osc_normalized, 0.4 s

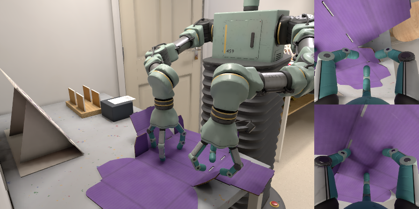R 597 -23 17, 0 1 -100, 0 100 1, 85, tips 0 -51 146, 44 25 146, -44 25 146. L 638 172 47, 0 -14 -99, 0 99 -14, 41, tips 0 30 133, 24 -14 133, -24 -14 133. Base. Camera 1122 419 416, -70 -63 -33, -66 75 -3

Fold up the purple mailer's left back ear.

[0.000, 0.000, 0.000, 0.000, 0.000, 0.000, -0.24, 0.000, 0.000, 0.000, -0.006, 0.001, 0.012, 0.005, 0.000, 0.007, -0.001, -0.237, 0.078, 0.000, 0.000, 0.000, 0.46, 0.000, -0.007, -0.004, 0.000, 0.000, 0.000, 0.000, 0.000, 0.000, 0.000, 0.000, 0.000]
